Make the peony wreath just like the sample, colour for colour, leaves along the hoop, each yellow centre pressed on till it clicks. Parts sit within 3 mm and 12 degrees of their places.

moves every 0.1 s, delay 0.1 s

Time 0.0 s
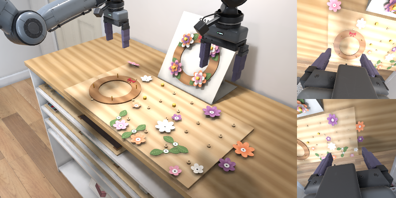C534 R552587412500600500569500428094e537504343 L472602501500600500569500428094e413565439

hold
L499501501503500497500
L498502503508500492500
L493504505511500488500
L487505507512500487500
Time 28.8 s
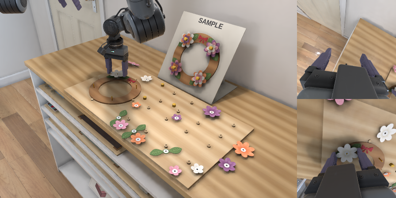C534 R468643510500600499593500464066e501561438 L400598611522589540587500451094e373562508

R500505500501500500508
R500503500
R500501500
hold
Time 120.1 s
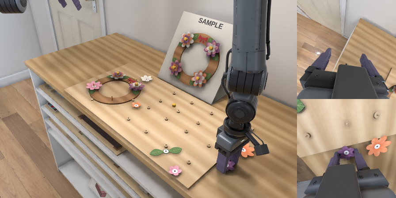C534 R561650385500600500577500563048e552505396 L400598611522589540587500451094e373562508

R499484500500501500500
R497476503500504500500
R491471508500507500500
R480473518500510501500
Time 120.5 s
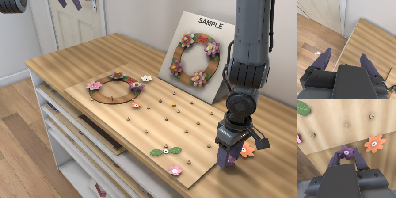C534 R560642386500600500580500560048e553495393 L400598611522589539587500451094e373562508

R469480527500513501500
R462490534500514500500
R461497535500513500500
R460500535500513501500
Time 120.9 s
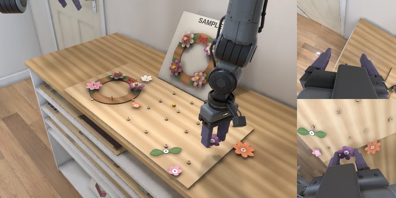C534 R546634398500600500590500543048e553489391 L400598611522589540587500451094e373562508

R460500535500514501500
R460500535500514500500
R461500535500513500500
R460500534500513501500
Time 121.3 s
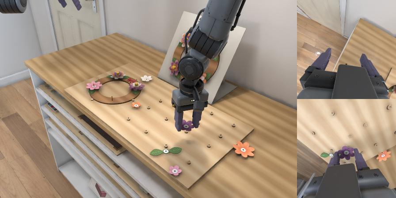C534 R528634414500600500597500524048e554495394 L400598611522589540587500451094e373562508

R460501535500514501500
R460501535499514500500e501526518
R460500535499513500500
R461500535500513500500
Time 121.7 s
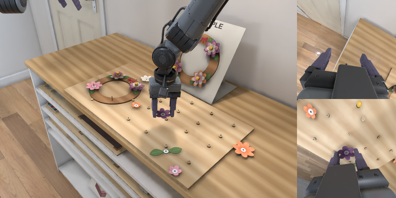C534 R511634429499600499600501503048e553507401 L400598611522589539587500451094e373562508

R461500534500514500500
R460500535500514500500
R460500535499513500500
R460500534499513501500e486536531
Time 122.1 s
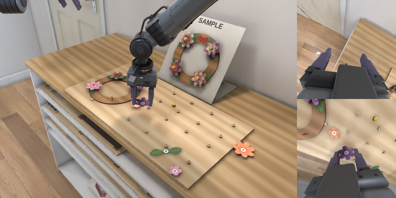C534 R493634445499600499598501482048e549522412 L400598611522589540587500451094e373562508

R461500535500514500500
R462500535500514500500
R460500534499514500500
R461500535499514500500e465537531
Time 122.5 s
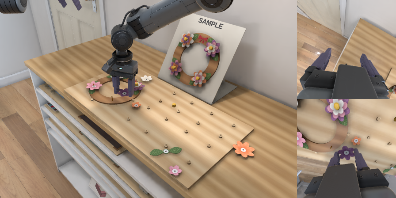C534 R476634460498600499592501462048e539539425 L400598611522589540587500451094e373562508

R460500535499514500500e462534531
R461501535499514500500e458531529
R460501534499513500500e457527527
R464502530500513500500e458523520
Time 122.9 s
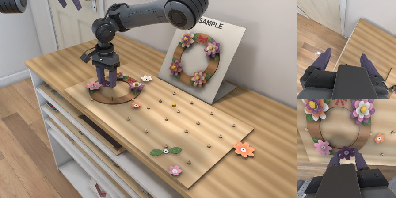C534 R458634476498600498582501443048e521552438 L400598611522589540587500451094e373562508

R470504526500514500500e459520508
R479508518499513500500e467514498
R486510512500511500500e478508494
R494509506500508499500e489504493
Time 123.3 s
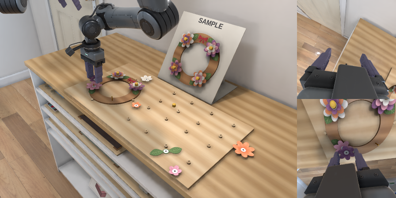C534 R446637486497600498569500428048e506559439 L400598611522589540587500451094e373562508

R499507502500506500500e496502493
R500504501e499501493
R501502500501501500500e499501494
hold
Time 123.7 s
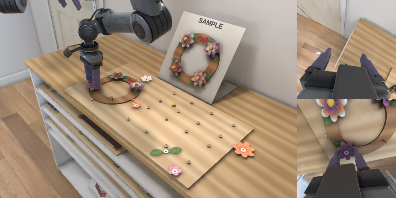C534 R445639487497600498563500423048e505560436 L400598611522589539587500451094e373562508

hold
hold
R499500499500501500500
R498501498500503500500e496501494
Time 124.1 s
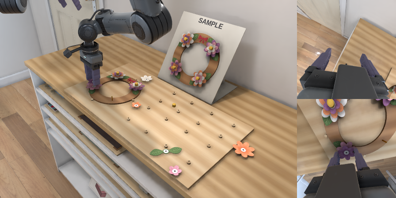C534 R445639487497600498563500422048e505560436 L400598611522589540587500451094e373562508

R498502498500504500500e495502492
R499502499500503500500e496501493
R500503500
R500505499
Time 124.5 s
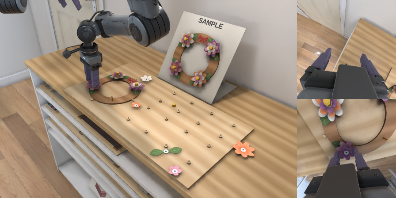C534 R444641487497600498559500420048e503560433 L400598611522589540587500451094e373562508

R501505500
R501506501
R500499500
hold
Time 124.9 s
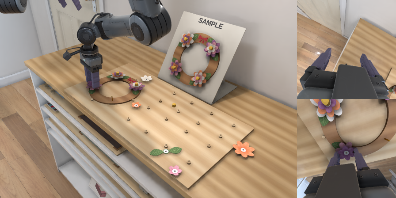C534 R445642487498600498559500420048e504560433 L400598611522589540587500451094e373562508

hold
hold
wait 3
R500502500500501500500
R500505501
